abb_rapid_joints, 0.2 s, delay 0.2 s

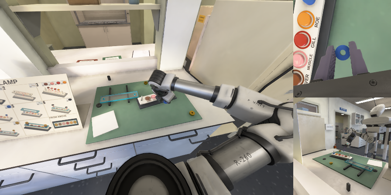R joints 73 107 -83 132 -99 90 104, 659 -95 83, 33 -31 -89, -69 -73 0, 24. Torso joints 625. Base. Head 3 46. Camera 251 4 518, 70 3 -71, 5 -100 0
MoveAbsJ [72.9,106.9,-83.5,132.5,-99.3,89.8,104.4], vmax, fine, tool0;
g_MoveTo 24.0;
Set_torso [624.8];
Set_base [0.0,0.0,0.0];
Set_head [2.7,45.6];

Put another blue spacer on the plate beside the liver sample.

MoveAbsJ [57.0,110.1,-82.3,127.0,-94.4,92.9,110.0], vmax, fine, tool0;
g_MoveTo 14.6;
Set_base [-0.1,-0.3,0.0];
Set_head [2.9,45.5];
